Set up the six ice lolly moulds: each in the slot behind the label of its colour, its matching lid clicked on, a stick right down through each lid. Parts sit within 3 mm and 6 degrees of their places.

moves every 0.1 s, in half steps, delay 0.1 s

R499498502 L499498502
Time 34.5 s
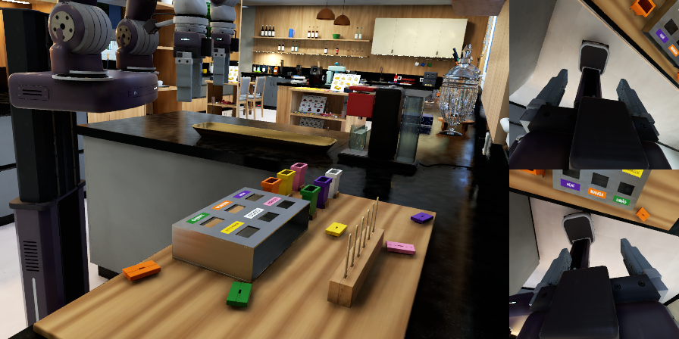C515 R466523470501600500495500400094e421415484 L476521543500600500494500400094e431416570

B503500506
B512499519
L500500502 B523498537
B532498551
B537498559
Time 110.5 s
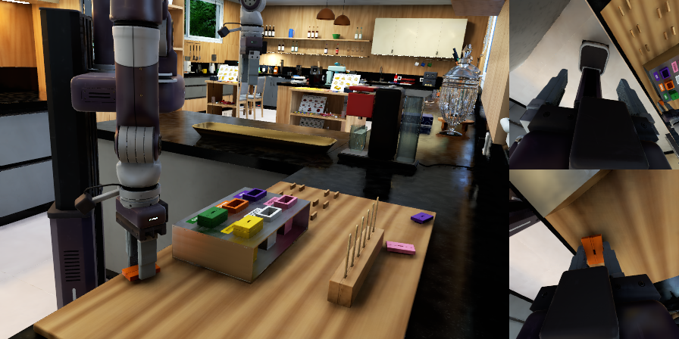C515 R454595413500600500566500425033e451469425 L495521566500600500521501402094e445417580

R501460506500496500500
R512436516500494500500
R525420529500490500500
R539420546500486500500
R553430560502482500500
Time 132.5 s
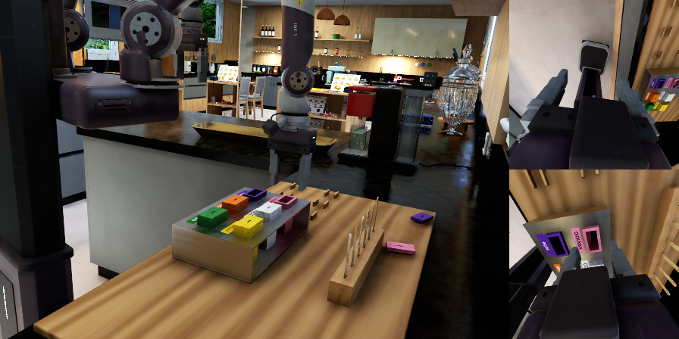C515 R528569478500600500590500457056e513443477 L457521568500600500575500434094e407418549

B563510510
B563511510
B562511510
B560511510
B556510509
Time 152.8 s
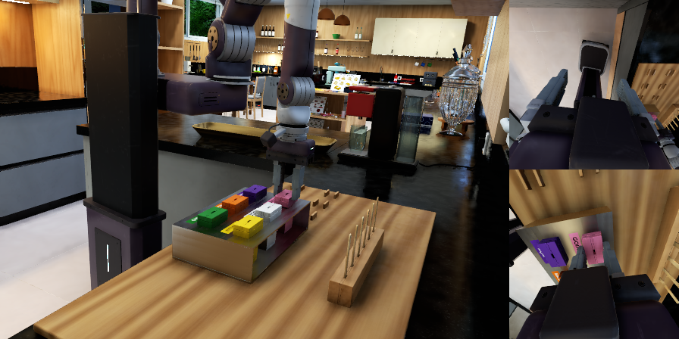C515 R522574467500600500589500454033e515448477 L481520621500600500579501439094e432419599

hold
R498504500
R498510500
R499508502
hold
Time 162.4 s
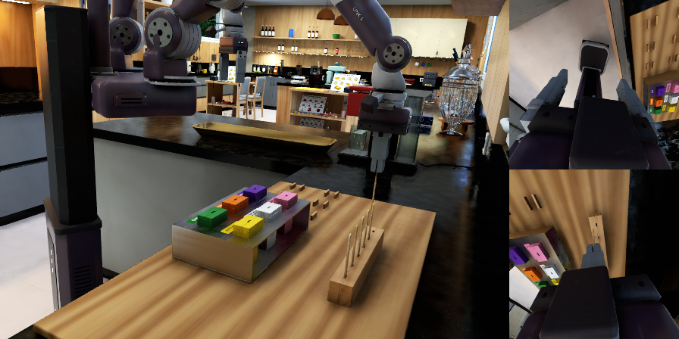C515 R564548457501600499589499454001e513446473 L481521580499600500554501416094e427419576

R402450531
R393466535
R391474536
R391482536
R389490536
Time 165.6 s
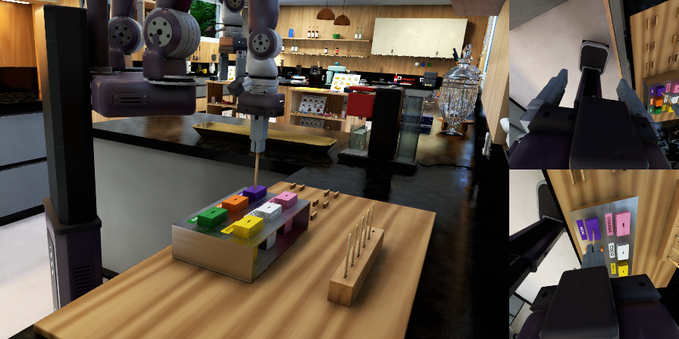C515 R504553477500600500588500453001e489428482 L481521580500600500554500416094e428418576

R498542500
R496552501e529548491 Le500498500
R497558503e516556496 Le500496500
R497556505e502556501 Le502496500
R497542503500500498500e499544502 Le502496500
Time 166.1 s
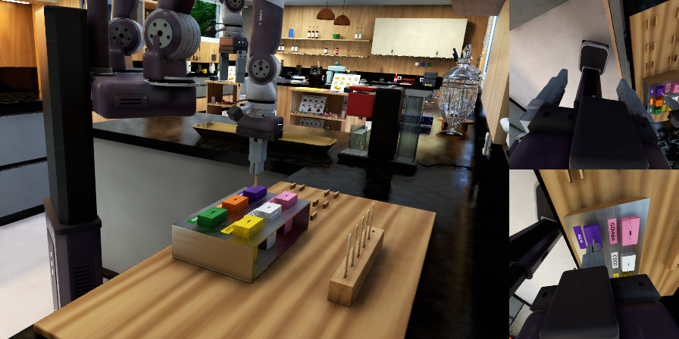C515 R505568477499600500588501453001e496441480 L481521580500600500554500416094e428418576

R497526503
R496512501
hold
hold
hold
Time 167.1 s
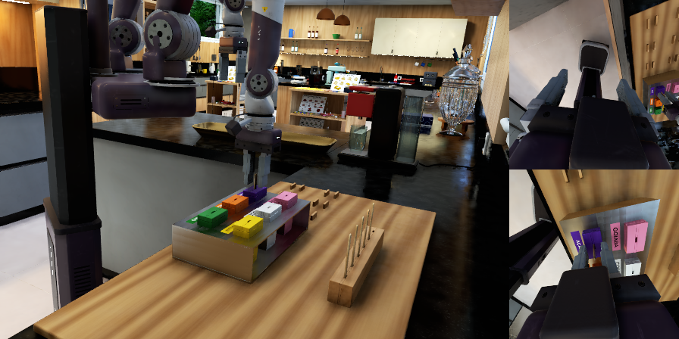C515 R504571477500600500588500453026e496445480 L481521580500600500554501416094e428418576

R499470502e497474503 Le500502500
R503452497e490456502 Le500504500
R514434491e478442503 Le498504500
R536432479
R562448467
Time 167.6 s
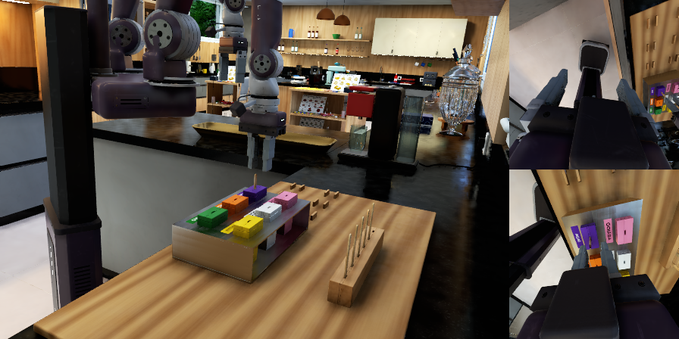C515 R509558475501600500588499453026e491434481 L481521580499600500554501416094e428418576

R580466457
R588478453
R592488452
R590494453
R588498453
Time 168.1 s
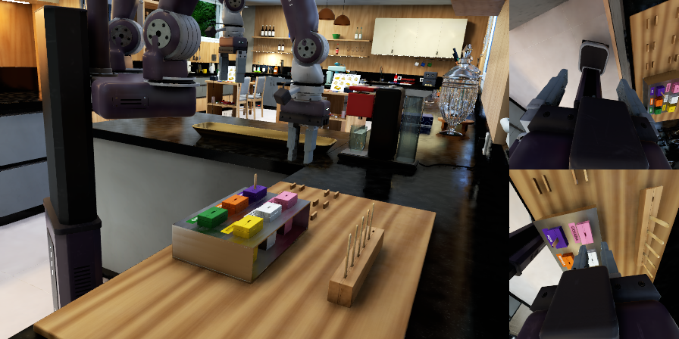C515 R532553463500600500588501453026e498436476 L481521580500600500554500416094e428418576

R588502453498498499500
R588506453
R588512453
R584518454500500498500
R578526457
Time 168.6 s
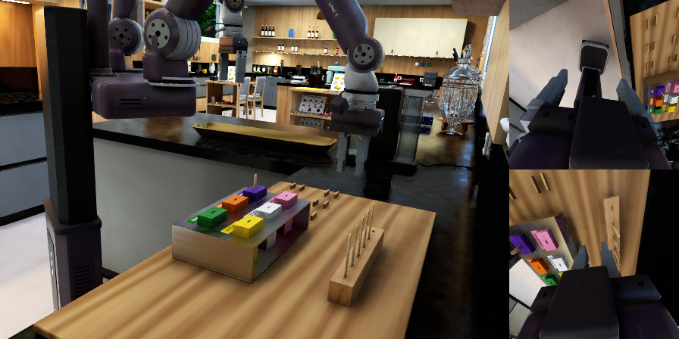C515 R557555451499600500589501454026e511450469 L481521580500600500554500416094e428418576

R558532468
R527534485
R505526497
hold
R496500501
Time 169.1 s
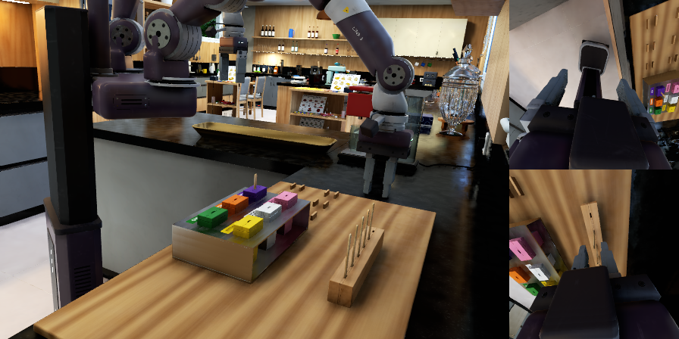C515 R565563446499600500589500454026e516460466 L481521580500600500554500416094e427418576

hold
hold
hold
R495506495
R490516492
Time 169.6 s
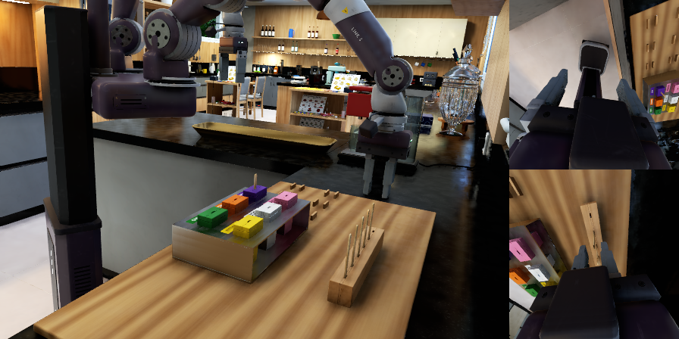C515 R565563446500600500589500454026e516460466 L481521580499600500554501416094e428418576

R490528494
R494538499
R498534500
R498524500
R496510501
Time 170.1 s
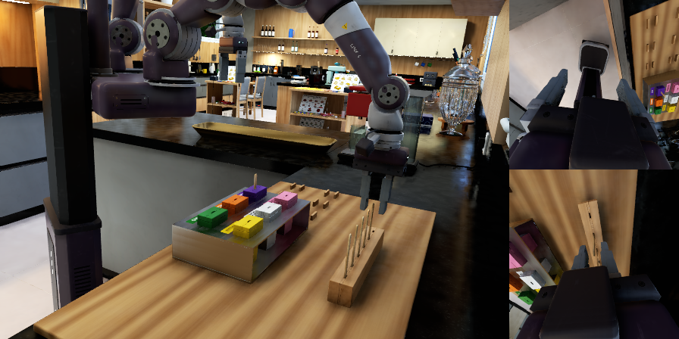C515 R564573445500600500589500454026e518466464 L481521580500600500554500416094e428418576

hold
hold
hold
R498498500500500500474
hold
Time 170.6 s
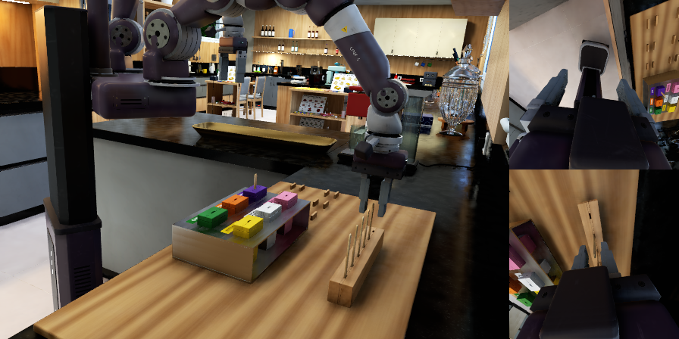C515 R564573445500600500589500454011e518467464 L481521580500600500554500416094e428418576

hold
hold
R496494501
R496480501
R496462501
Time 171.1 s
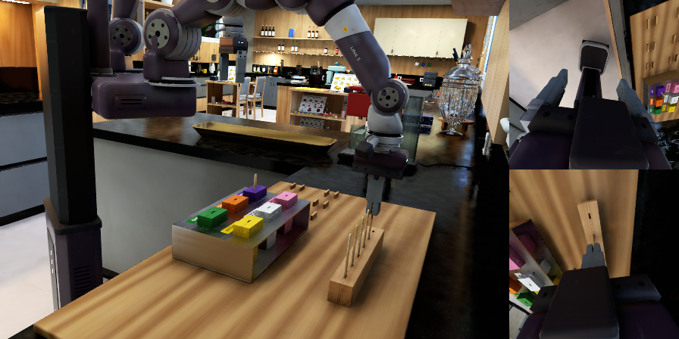C515 R564571445500600500589500454001e518466465 L481521580499600500554501416094e428418576

R496436501
R495416503
R480408511
R462410521
R442426532
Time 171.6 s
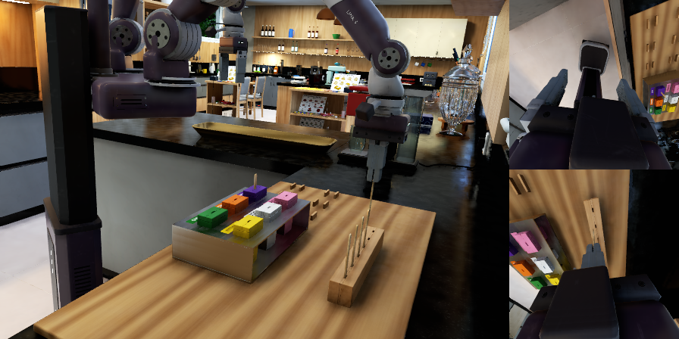C515 R560551447501600499589499454001e510449468 L481521580499600500554501416094e428418576

R425442540
R414458547
R411470549
R409484550
R407492548
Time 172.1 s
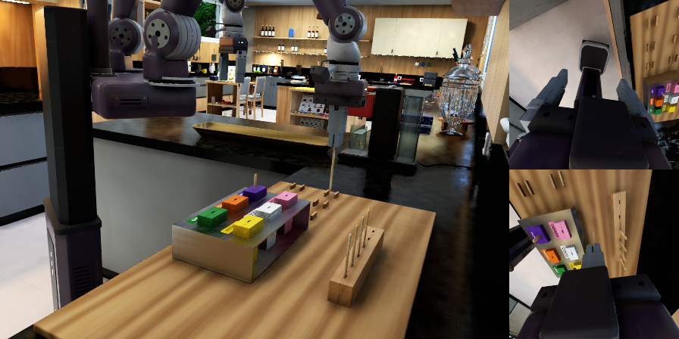C515 R539541459501600499589499454001e495432476 L481521580499600500554501416094e428418576

R412504547
R422514543
R447522529
R473526515
R489522505
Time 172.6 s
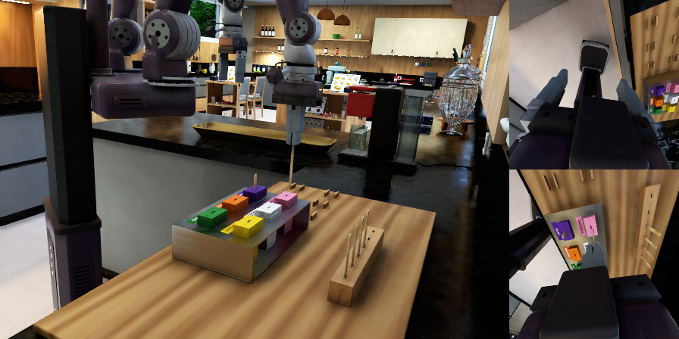C515 R522545467500600500589500454001e488429480 L481521580500600500554500416094e428418576

R496512501
R498506500
R496504501
hold
hold
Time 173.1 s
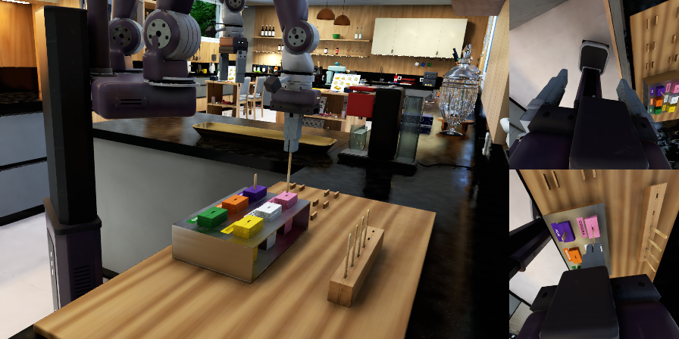C515 R522548467500600500589500454001e490430479 L481521580500600500554500416094e428418576

hold
R497502503
R495504505
R495506505
R497506503
R496510501
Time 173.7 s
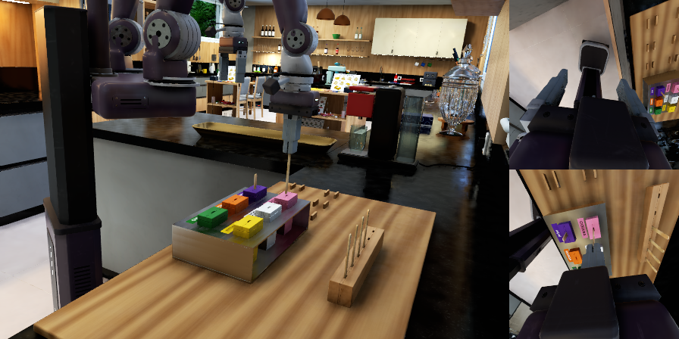C515 R522549468500600500589500454001e491431479 L481521580500600500554500416094e428418576

R496512501
R496510501
hold
hold
hold
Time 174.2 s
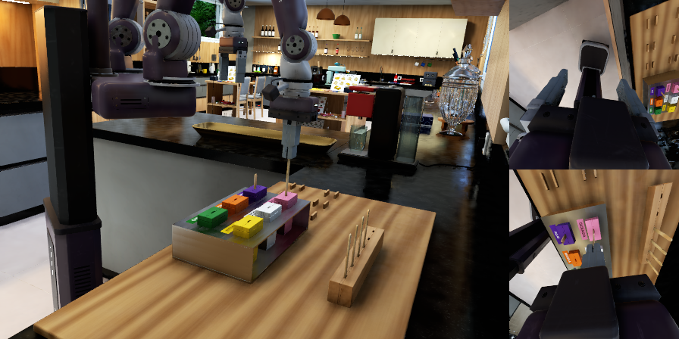C515 R522552468500600500589500454001e492432479 L481521580500600500554501416094e428418576

hold
hold
R497498503
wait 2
R497512503
R497526503
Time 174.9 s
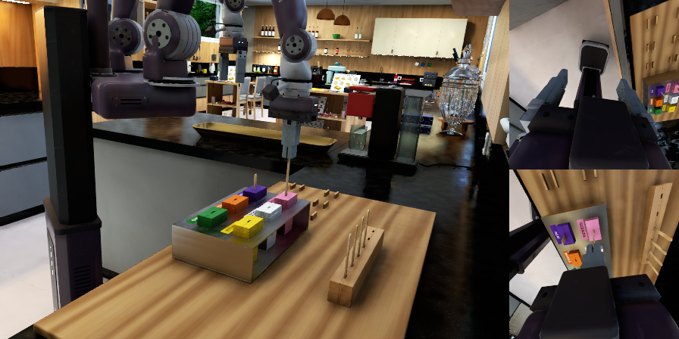C515 R522552468500600500589500454001e493433478 L481521580500600500554501416094e428418576

R497542503
R497554503
R495558503
R496554501
R494544501
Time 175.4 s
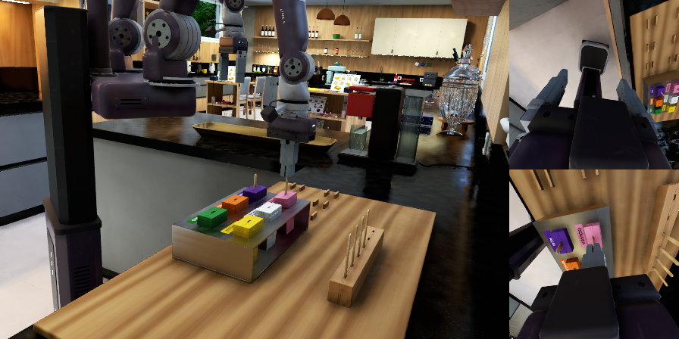C515 R522565468500600500589500454001e501443475 L481521580500600500554500416094e428418576

R495530503
R497514503500498500500
hold
hold
hold
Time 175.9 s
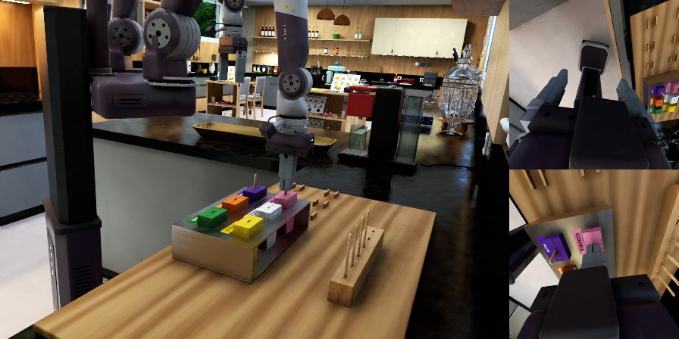C515 R522570468500600500589500454001e503446475 L481521580500600500554500416094e428418576

R495506503500500500525
hold
hold
R500498500
R498494500
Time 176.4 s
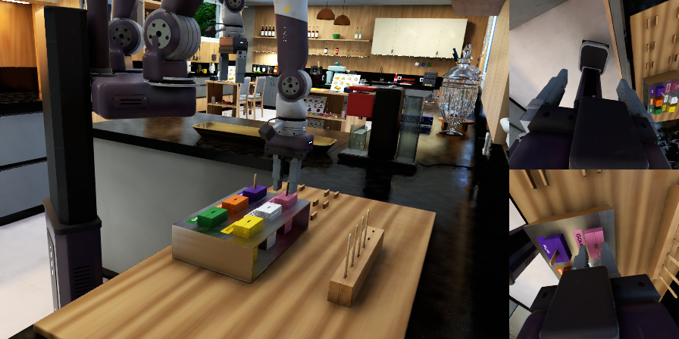C515 R521572469500600500589500454026e504447475 L481521580500600500554501416094e428418576

R498476500
R500456498
R510436489
R524424478
R548434458
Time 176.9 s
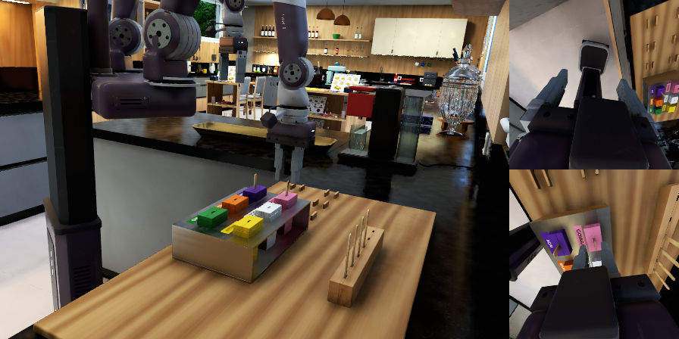C515 R523561467500600500589499454026e497438476 L481521580499600500554500416094e428418576

R568456439
R578478429
R579492426
R580504428
R578512431
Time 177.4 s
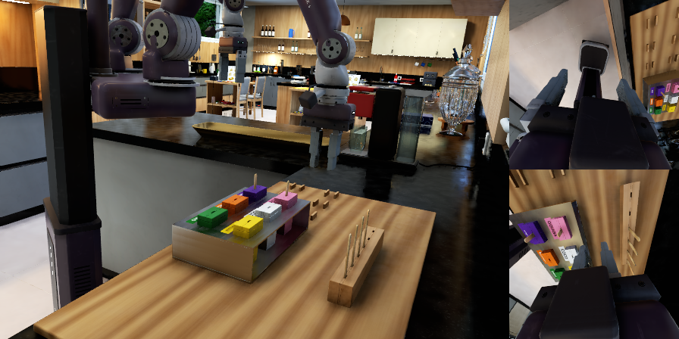C515 R542553450499600500589501454026e504443468 L481521580500600500554500416094e428418576

R573522434500502498500
R565532442
R538538462
R515536484
R501520498
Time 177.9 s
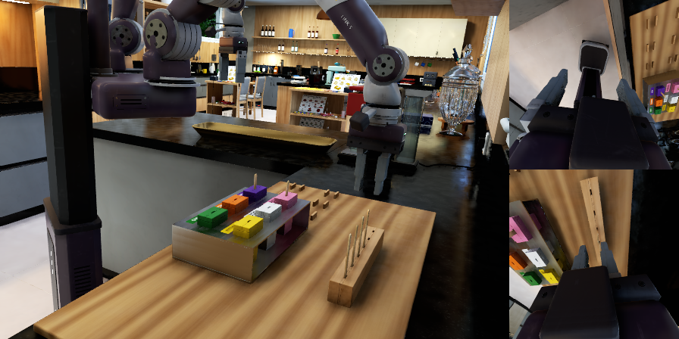C515 R559561436499600501589501454026e512459460 L481521580500600500554500416094e428418576

R497506503
hold
hold
hold
hold
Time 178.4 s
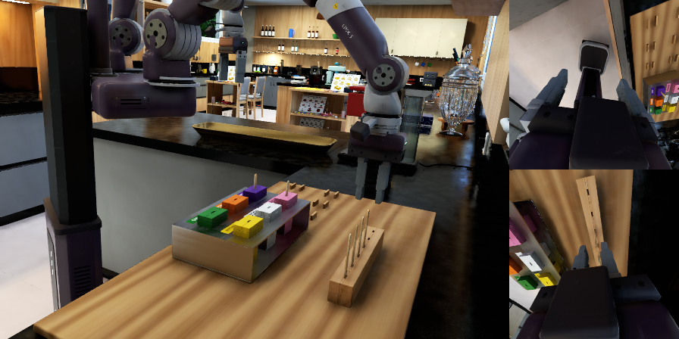C515 R559562436500600500589500454026e513459460 L481521580500600500554500416094e428418576

hold
R497506497
R498518492
R499532494
R498538499
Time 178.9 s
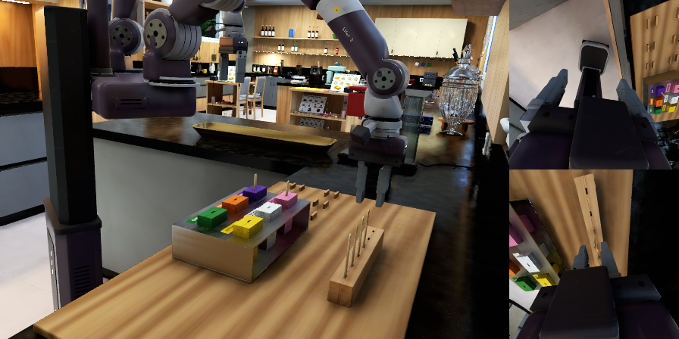C515 R559567435500600500589500454026e514463459 L481521580500600500554500416094e428418576

R496534501
R498524500
R496512501
hold
hold
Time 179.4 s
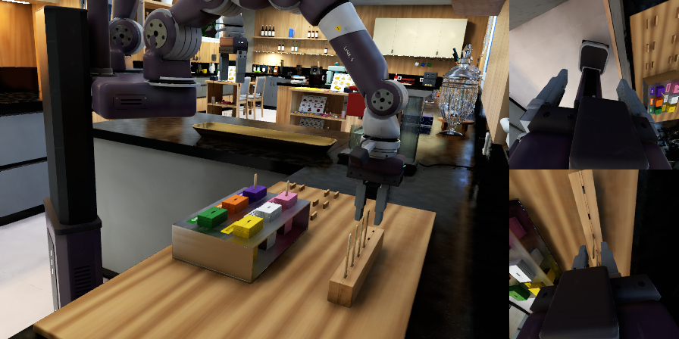C515 R559573435500600500589500454026e515467458 L481521580500600500554500416094e428418576

hold
R498498500500500500474
hold
hold
R496496501
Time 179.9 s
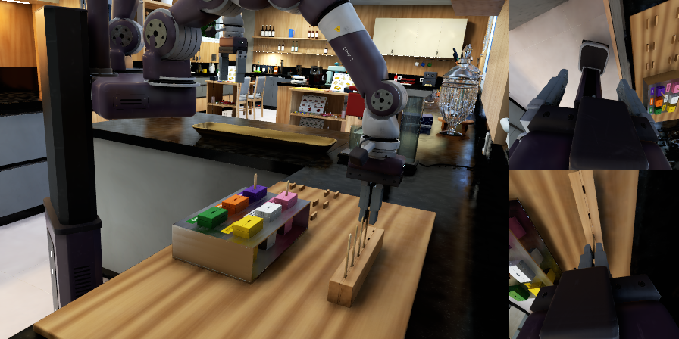C515 R559573435500600500589500454001e515467458 L481521580500600500554501416094e428418576

R496494501
R496478501
R498456500
R498426500
R493406504
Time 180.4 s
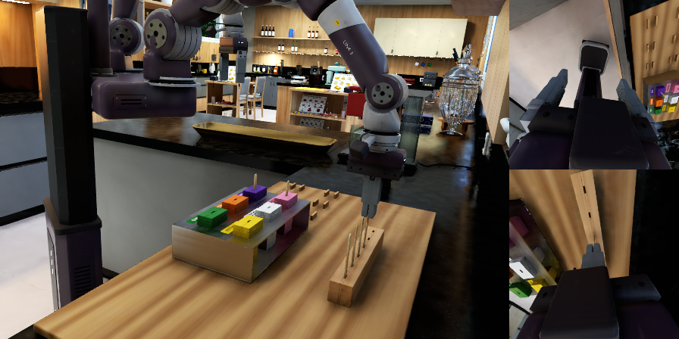C515 R559567435500600500589500454001e513461459 L481521580499600500554501416094e428418576

R466408512
R436422523
R411440531
R399458534
R396470537
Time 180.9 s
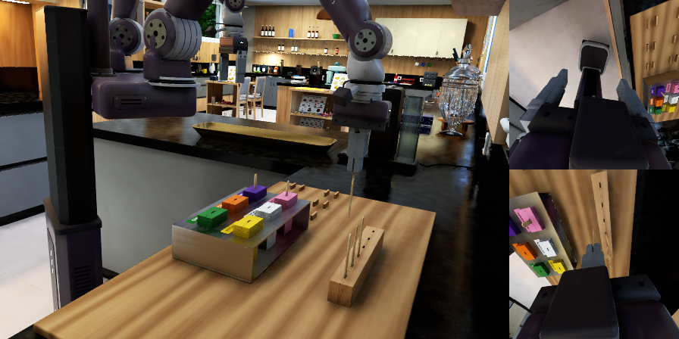C515 R545547440501600500589499454001e499439465 L481521580499600500554501416094e428418576

R394476537
R392480537
R392484539
R392490539
R392494539
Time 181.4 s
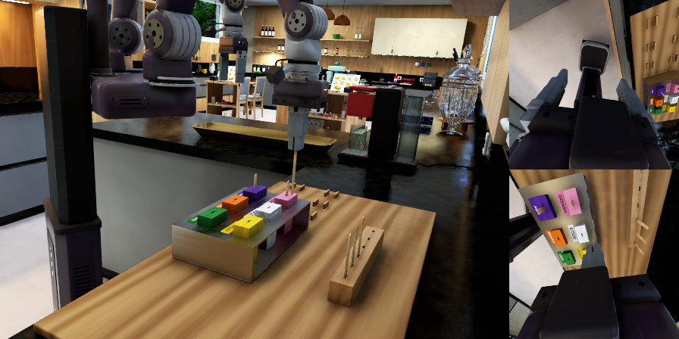C515 R517541449501600500589499454001e481427473 L481521580499600500554501416094e428418576

R396500538
R403508535
R432518524
R464526514
R485522506
